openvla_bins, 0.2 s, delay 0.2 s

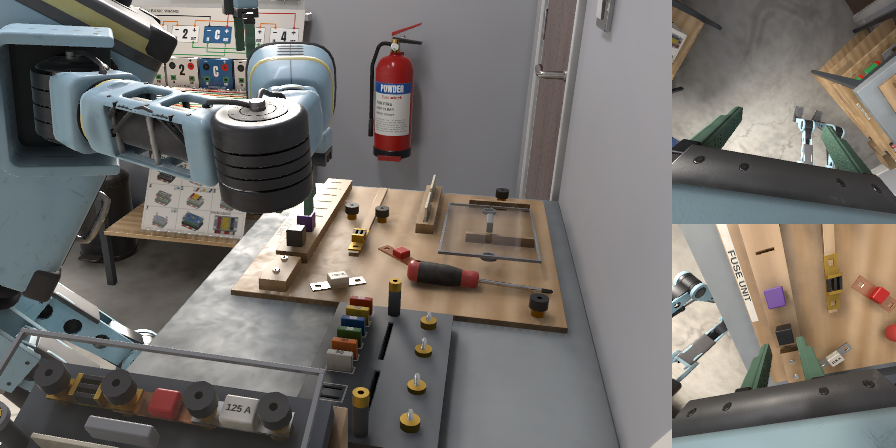R -65 -29 999, 0 92 39, 98 9 -20, 36. L -209 -403 1490, 0 92 39, 32 37 -87, 110. Base. Camera 1255, 0 -92 -39

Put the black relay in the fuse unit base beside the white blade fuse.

128 142 134 128 130 127 82 128 128 128 128 128 128 255 128 128 128
